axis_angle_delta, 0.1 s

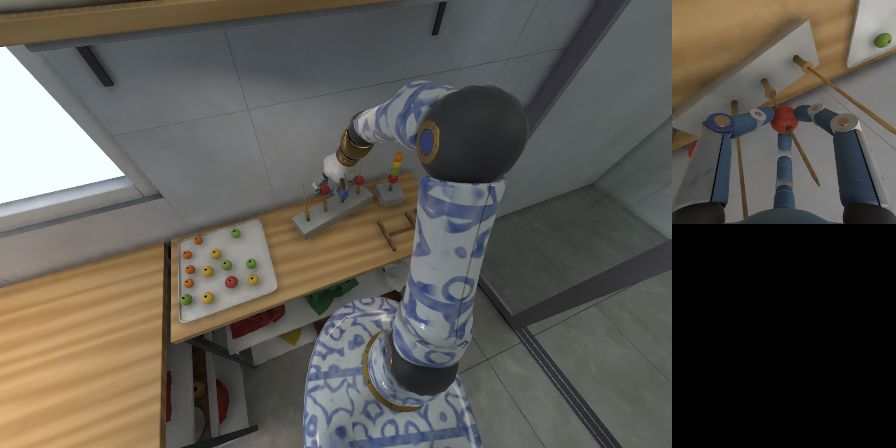R 539 121 151, 21 36 -91, 46 79 41, 27, tips 0 -21 146, 19 11 146, -19 12 146. Base. Camera 12 143 697, 58 -6 -81, -10 -99 0

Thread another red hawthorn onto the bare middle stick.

position: 0.0 0.0 -2.9; rotation: 0.59 -0.80 -0.11 0.4; gripper: 1.3; thumb: 0.0 0.6 -0.2; index: -0.8 -0.6 -0.4; middle: 1.0 -0.6 -0.4
base: 0.0 0.0 0.0
